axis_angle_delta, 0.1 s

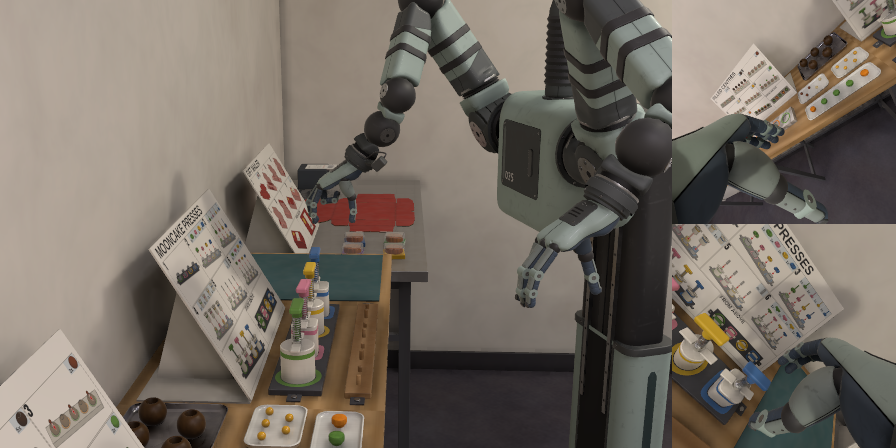R 426 -209 204, 0 0 -100, 95 -33 0, 60, tips 12 3 104, 20 76 106, 5 75 105, -8 34 56. L 307 471 273, 0 0 -100, -100 0 0, 81, tips 13 10 103, 18 -89 104, 3 -89 105, -11 -90 102. Base. Camera 805 1329 625, -23 -94 -26, -97 25 -2

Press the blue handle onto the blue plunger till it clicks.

done
